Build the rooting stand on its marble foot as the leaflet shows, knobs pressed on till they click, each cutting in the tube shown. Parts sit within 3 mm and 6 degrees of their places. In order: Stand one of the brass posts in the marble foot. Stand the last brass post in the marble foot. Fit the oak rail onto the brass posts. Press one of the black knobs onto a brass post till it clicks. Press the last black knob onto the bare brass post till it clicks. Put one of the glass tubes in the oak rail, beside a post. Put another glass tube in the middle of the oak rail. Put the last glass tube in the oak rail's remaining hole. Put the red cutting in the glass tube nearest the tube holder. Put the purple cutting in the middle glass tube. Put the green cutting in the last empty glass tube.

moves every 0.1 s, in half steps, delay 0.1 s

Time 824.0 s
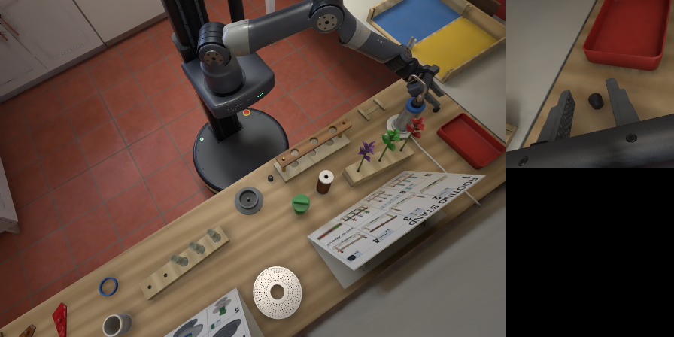C566 R648739418574555462455500411040e537654442

R504508497
R509522495
R512538494
R513542495
R512538494
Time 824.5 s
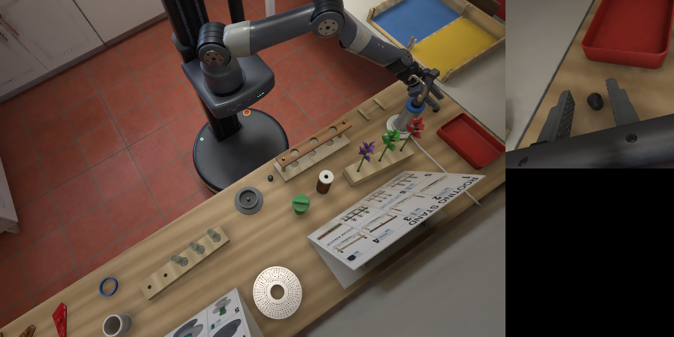C566 R651745417574556462455500411040e539662441

R507526494503498499500
R501510498
R498500499500500500500
R497498501
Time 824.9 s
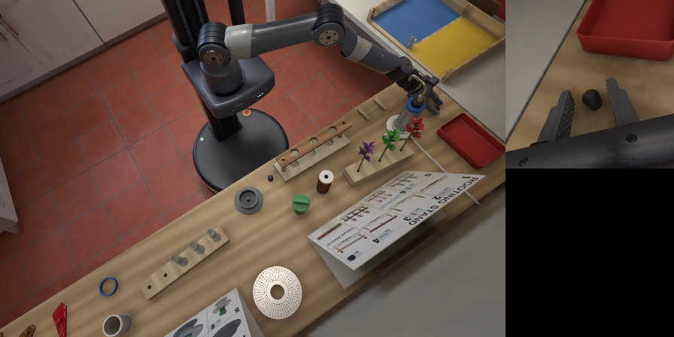C566 R653750416575556463455501411040e540667441

hold
R497498501500500500460
hold
hold
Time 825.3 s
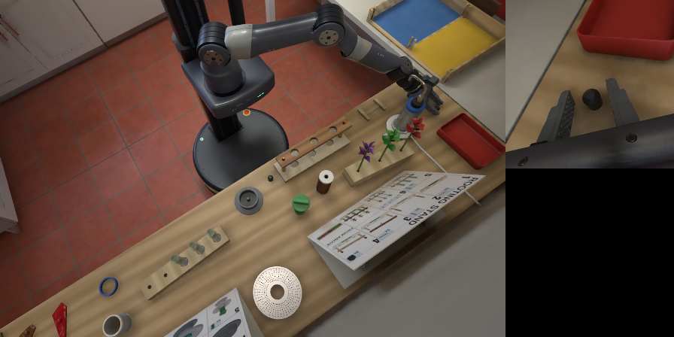C566 R653750417574556463455501411033e540667441

R496498498
hold
hold
R497494501
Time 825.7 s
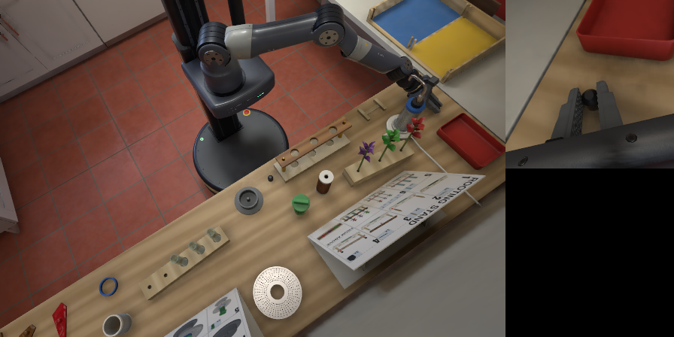C566 R653750416574556463455501411019e540667441

R497478501
R497458501
R496438500
R493426501
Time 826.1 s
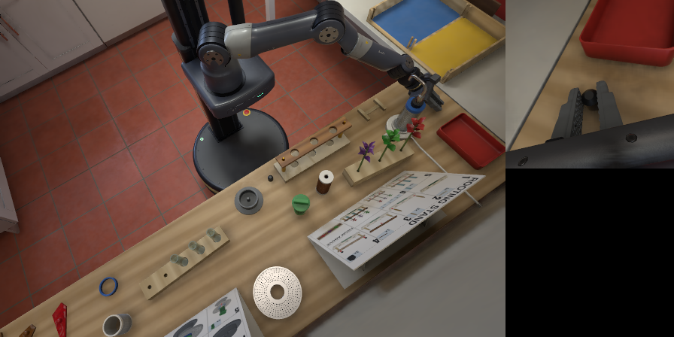C566 R652744417574556463455501411019e539660441

R481412507
R467402513
R459396516500502500500
R457396517
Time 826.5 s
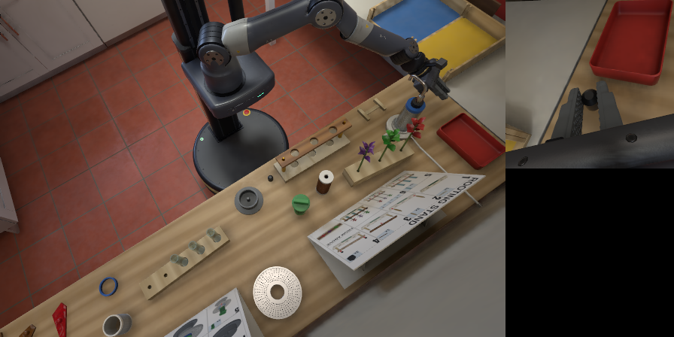C566 R648724418574556463455501411019e532641442

R457400517
R453400515
R448404511500498500500
R441406508500494500500
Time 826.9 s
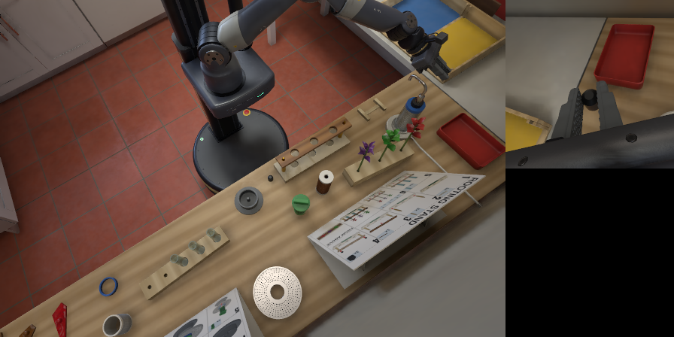C566 R640705421574556463455501411019e524627444

R431416501500490500500
R419426493500488500500
R411450482499482502500
R404474474501478503500
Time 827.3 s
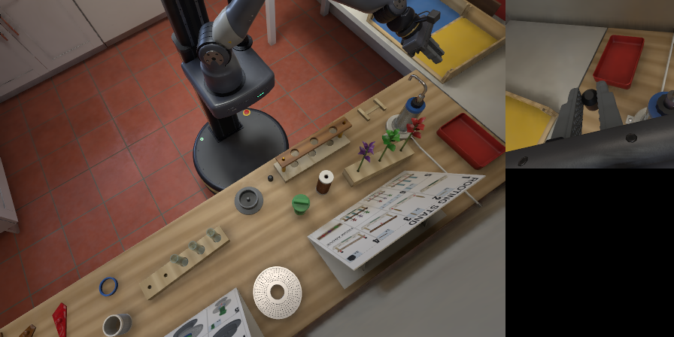C566 R623685421577555469462501407019e502606441

R401502466501476503500
R400524464501476503500
R404538464501476503500
R407546467500480500500
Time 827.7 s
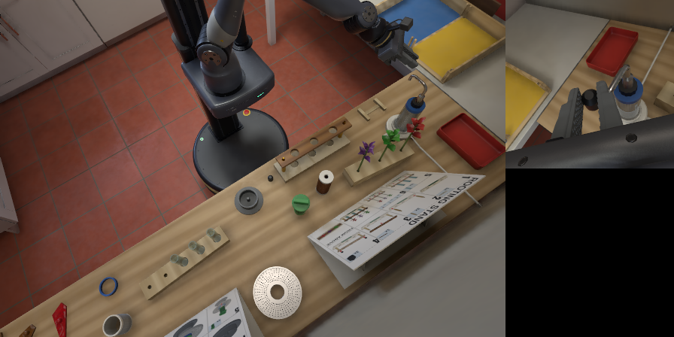C566 R602686414581557484480500402019e488599435

R409554468498482499500
R412556467498484499500
R413558468501484498500
R416560471501484498500
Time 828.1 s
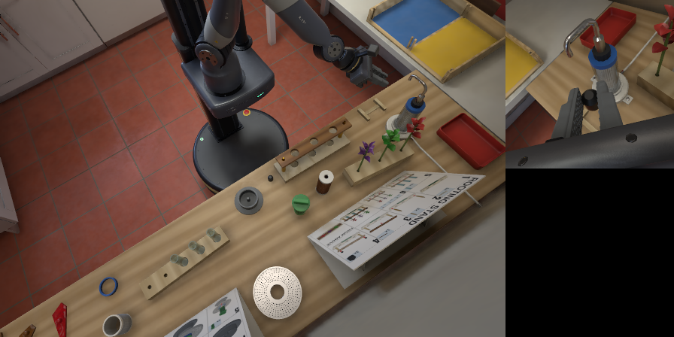C566 R582698407583556494493500400019e485598429

R420562473500486500500
R428560475500488500500
R445546481500490500500
R464528487500494500500
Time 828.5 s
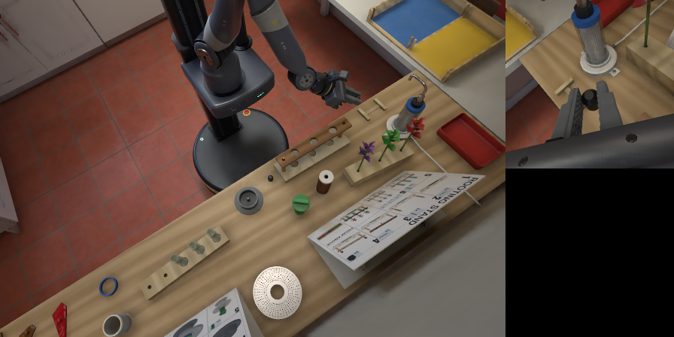C566 R566711401584555503503500400019e487602418

R481514493
hold
hold
hold
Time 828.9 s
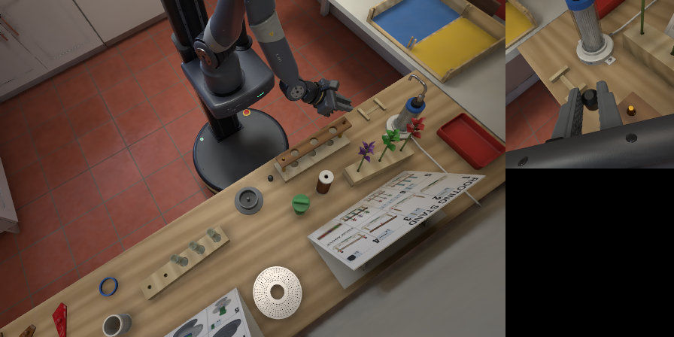C566 R563714400583555504505500400019e488603416

R495498487
R491500472
R487502458
R486504454
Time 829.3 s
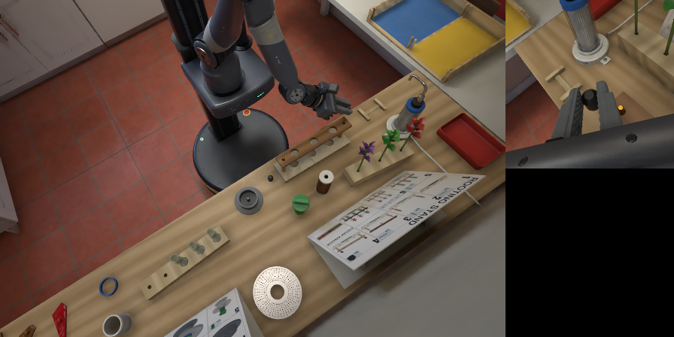C566 R561714395583555504505500400019e487603414

R491510467
R494516484
R498516495
R498516499
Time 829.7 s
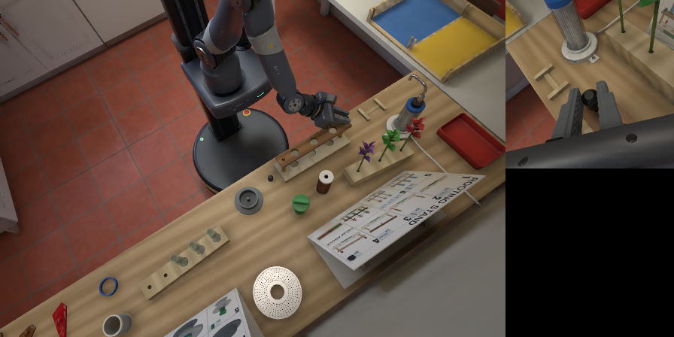C566 R560717389583555504505500400019e488606408

R498516499
R498518499
R497518501
R497520501
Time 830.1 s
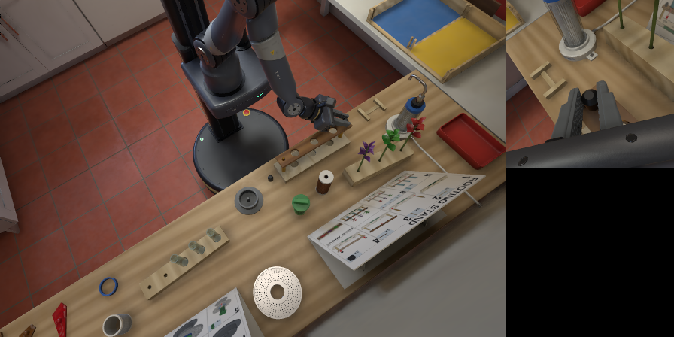C566 R560720389584554504505500400019e490608406

R497520501
R497516501
R497508501
R497500501
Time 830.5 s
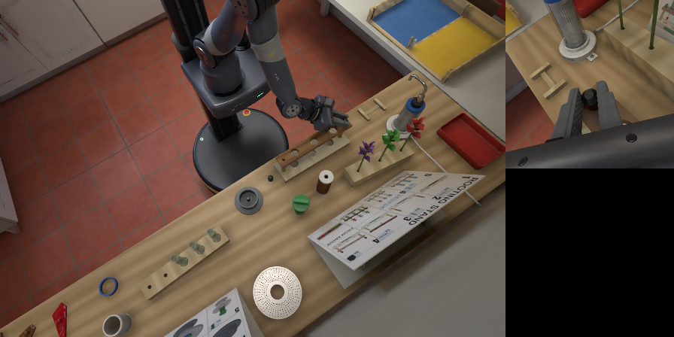C566 R560720389584553504505500400019e490609406

R497492501
R497486501501498503500
R497486501
hold
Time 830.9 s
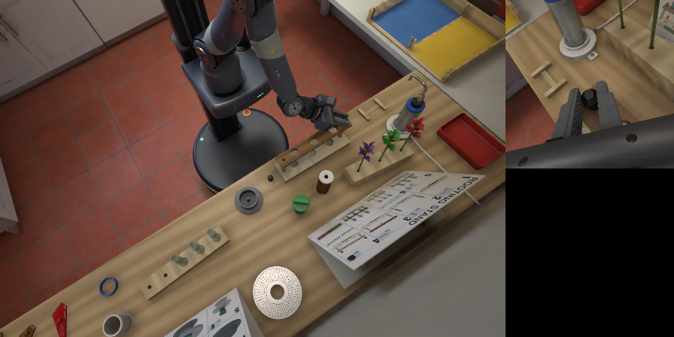C566 R560719389583555505505500400019e489607407

hold
hold
R497506501
R499510502500500500514
R499508502
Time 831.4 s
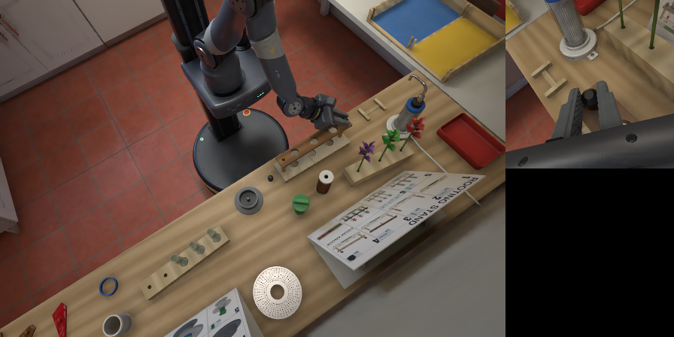C566 R560720389583555505505500400020e490608407

hold
hold
R496496498
R492482498
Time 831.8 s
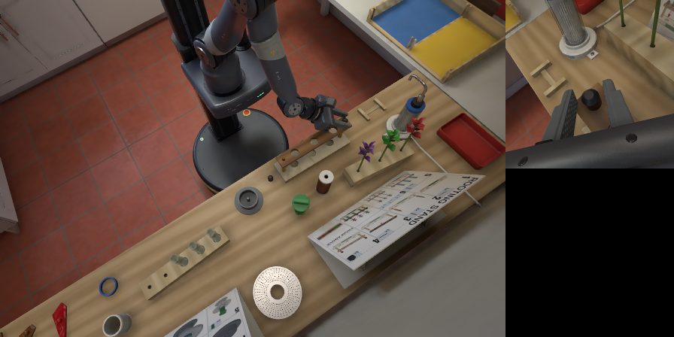C566 R560720389583555505505500400033e490608406

R483464499
R463450494
R441444483499498502507
R421460471500496504500
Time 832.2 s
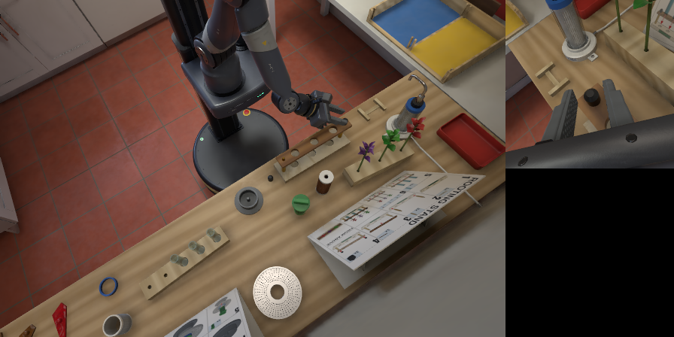C566 R552710387583556505506500400033e479601411

R406482460499494506500
R401496458499494506500
R401498458499494506500
R403502457499494506500
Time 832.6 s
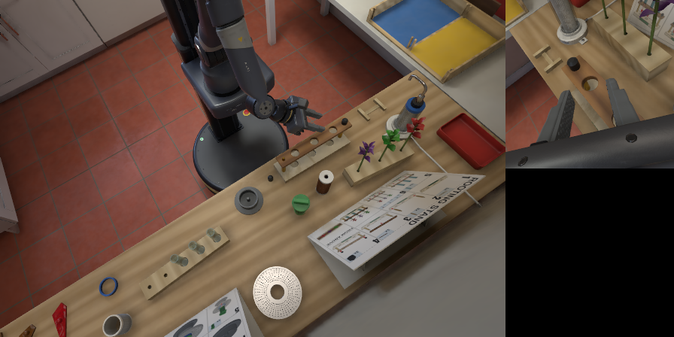C566 R531708378580560508510500401040e467598410

R402506454500496509500
R402512454500496509500
R403518452498496510500
R407528449498496513500
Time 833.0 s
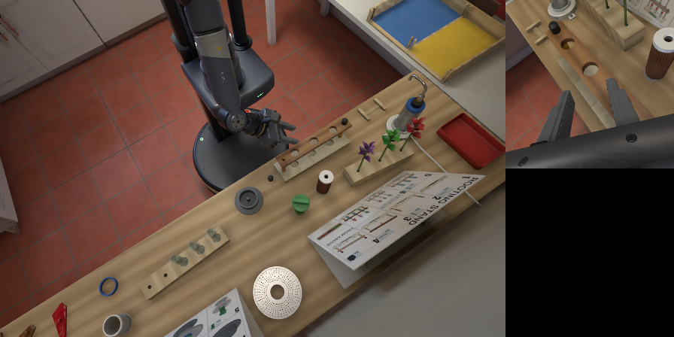C566 R510710368576565510513500401040e457599404

R412538447498496514500
R426556445498496514500
R445574448498496514500
R467588453498496513500
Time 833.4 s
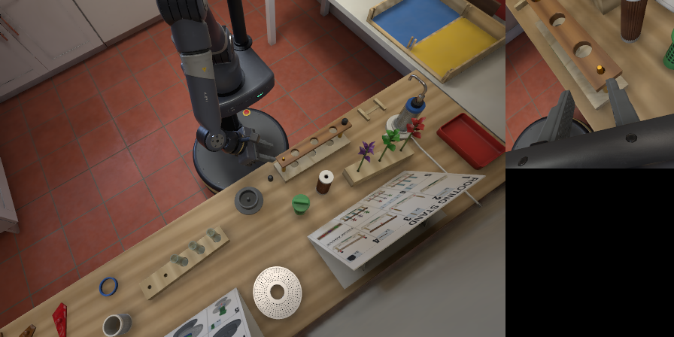C566 R493722357568572511516500401040e452606392

R485588462497496512500
R497568474
R502544486497498505500
R503522495
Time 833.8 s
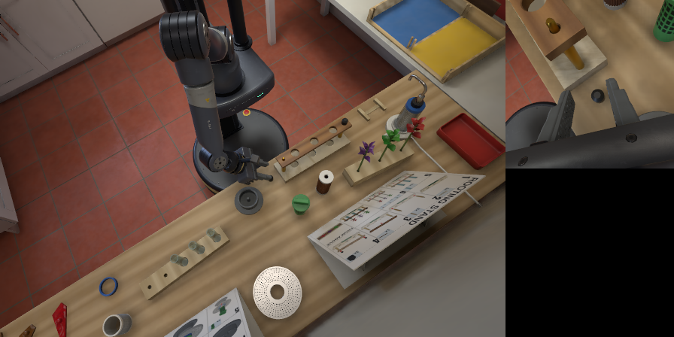C566 R492737350564576512519500402040e453616380

hold
hold
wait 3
R501498503
hold
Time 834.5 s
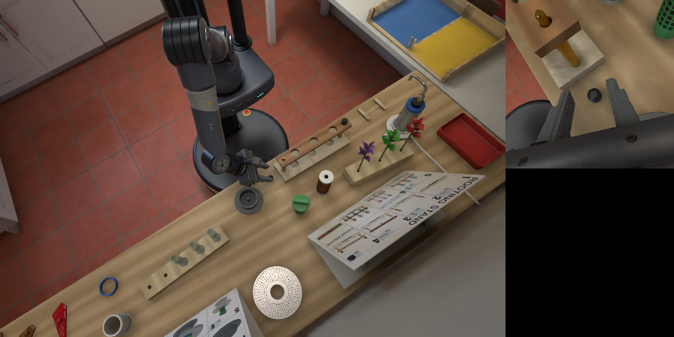C566 R492738350563577512519500402040e453616380

hold
hold
R502512501
R505526503
R510540502503500499500
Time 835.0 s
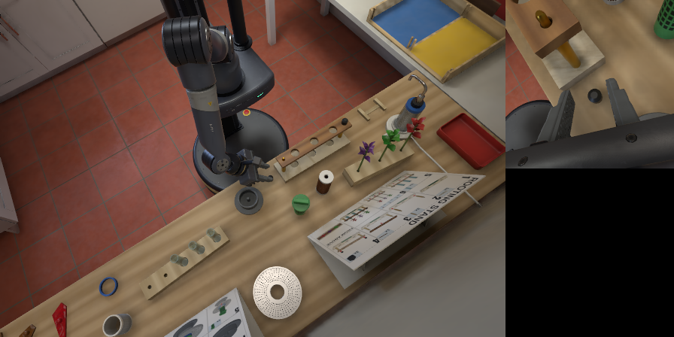C566 R493740351563576512519500402040e454618378

R512546503
R510540502
R507528503
R504514502
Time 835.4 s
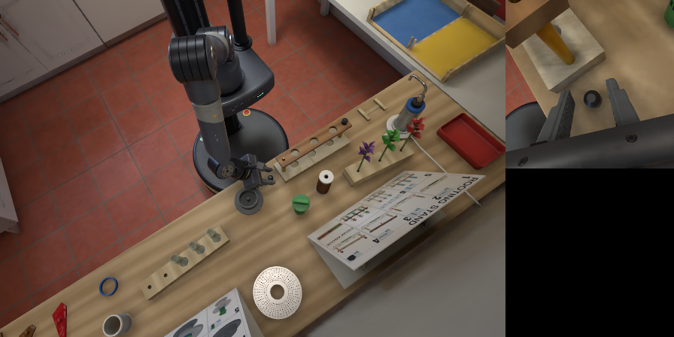C566 R495749351564576513519501402040e455625372

hold
hold
R497498501500500500460
hold
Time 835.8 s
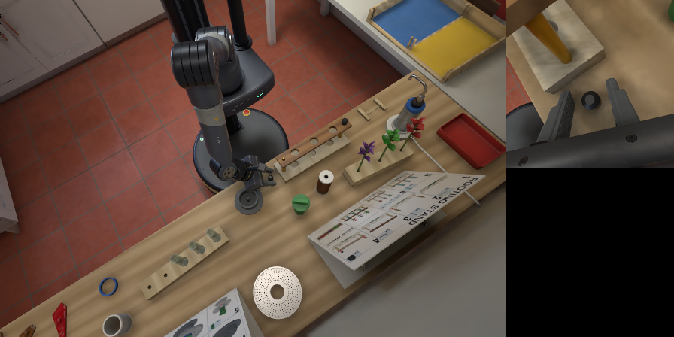C566 R495750351564576513519501402040e456625372

hold
hold
hold
hold
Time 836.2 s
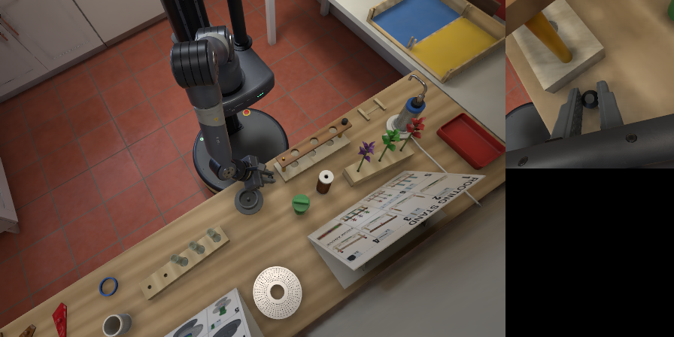C566 R495750351564576513519501402019e455625372

R499496502
R500482500
R500466500
R499448502
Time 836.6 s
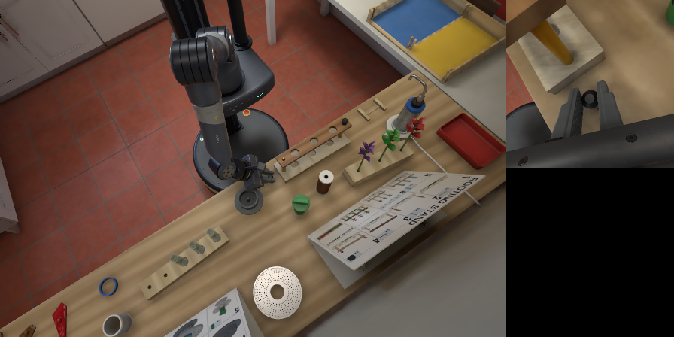C566 R495746351564576513519501402019e455622374

R498434504500504500500
R491428500500514500500
R486428498500522500500
R483432499500528500500
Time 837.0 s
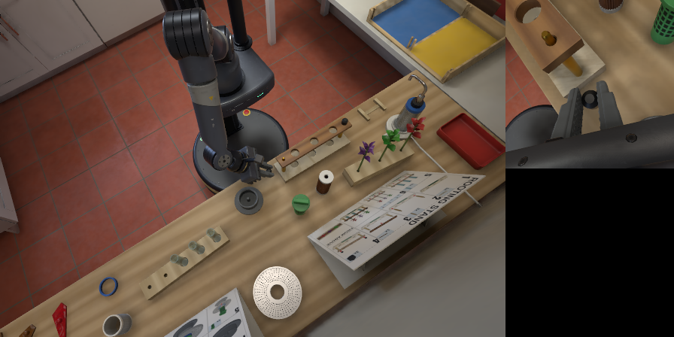C566 R493731351564576507509501400019e453611386

R485440499498532499500
R495454502498534499500
R508462506500534500500
R523464517500532500500
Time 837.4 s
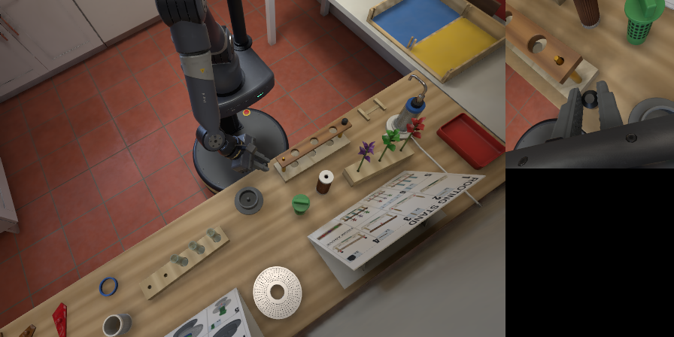C566 R493720351564576490484500401019e453602399

R531466528500528500500
R529472527500520500500
R521480521500514500500
R510490511
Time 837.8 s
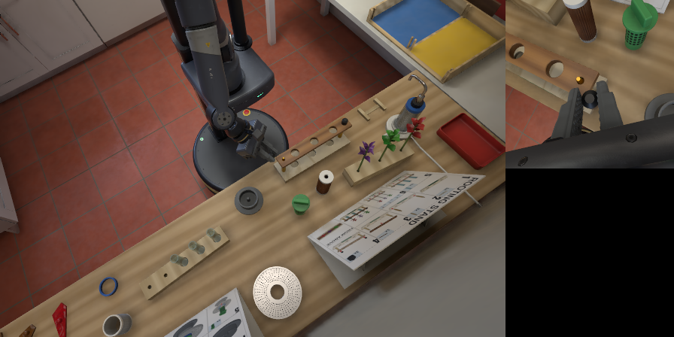C566 R499714356561577479467500405019e456596411

hold
R498500499500500500500
hold
R502500501
R518502500
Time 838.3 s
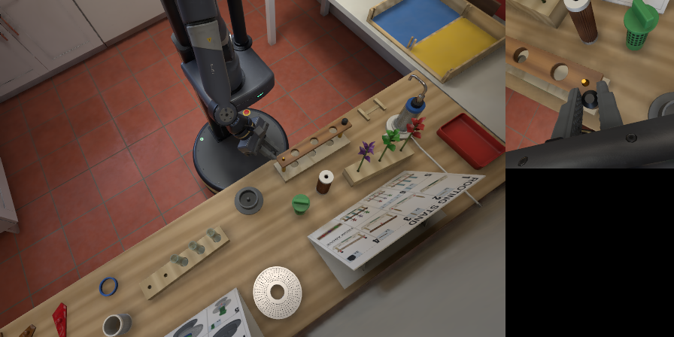C566 R499714356561577479467500406019e456596411

R532506497
R537510497
R530514497
R519518498
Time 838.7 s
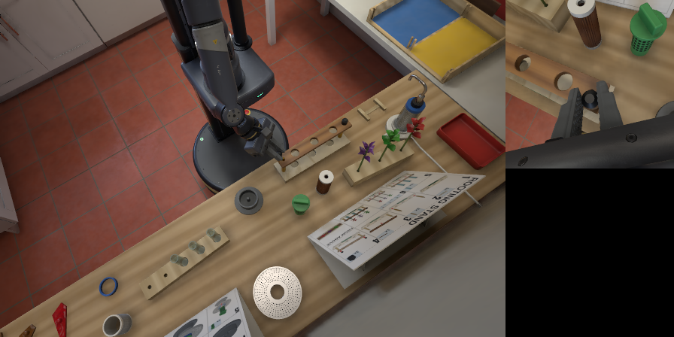C566 R506716356561577479467500406019e460597409

R504520500
R498518499
R497520501
R499520502
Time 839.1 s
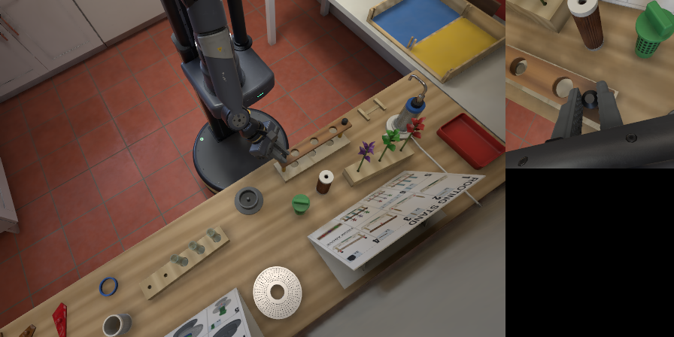C566 R507720355561576479467500406019e461600404

R499520502
R499522502
hold
R500508500
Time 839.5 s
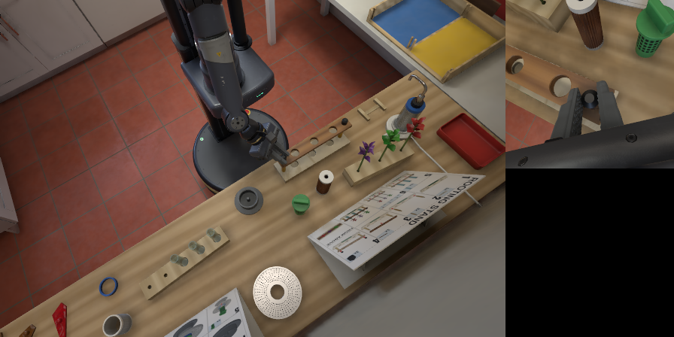C566 R507721356562575478467500406019e461600403

R500500500
R500490500
R499484502
R497486501
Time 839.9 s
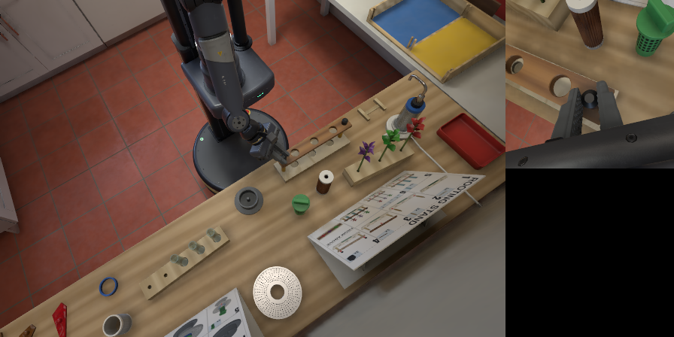C566 R507720356561576479467500406019e461599405

hold
hold
R498506499
R498512499500500500514
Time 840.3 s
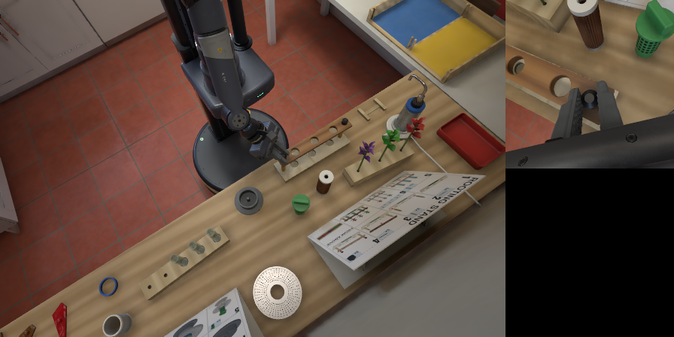C566 R507720356561576479467500406019e461599405

R497510501
hold
hold
R499496502
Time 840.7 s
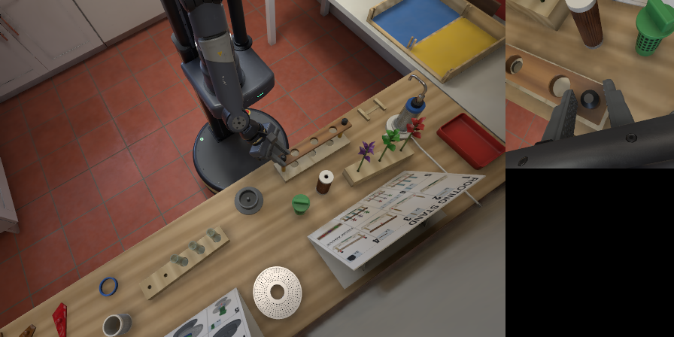C566 R507721356561576479467500406033e461600403

R496482503
R490466502
R475448493499504497500
R459442479499508497513
